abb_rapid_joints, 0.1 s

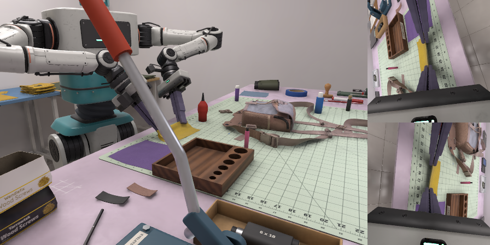R joints 78 41 -94 123 -133 58 -11, 470 -32 29, 47 41 -78, 82 11 56, 2. L joints 89 42 -106 131 -141 65 15, 456 72 30, 56 -27 -78, -82 -11 -56, 2. Torso joints 387. Base. Camera 1060 -543 291, -66 69 -30, 72 70 0
T_ROB_R: MoveAbsJ [78.5,41.5,-94.1,123.2,-133.1,57.8,-11.4], vmax, fine, tool0;
T_ROB_R: g_MoveTo 1.9;
T_ROB_L: MoveAbsJ [88.6,41.9,-106.3,130.8,-140.9,64.8,14.6], vmax, fine, tool0;
T_ROB_L: g_MoveTo 1.9;
Set_torso [387.4];
Set_base [0.0,0.0,0.0];

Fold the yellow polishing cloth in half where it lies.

T_ROB_R: MoveAbsJ [78.5,41.2,-94.1,123.4,-133.6,58.4,-11.1], vmax, fine, tool0;
T_ROB_R: g_MoveTo 17.9;
T_ROB_L: MoveAbsJ [88.2,42.3,-106.3,131.1,-141.8,64.6,14.8], vmax, fine, tool0;
T_ROB_L: g_MoveTo 17.9;
Set_base [-0.1,0.0,0.0];
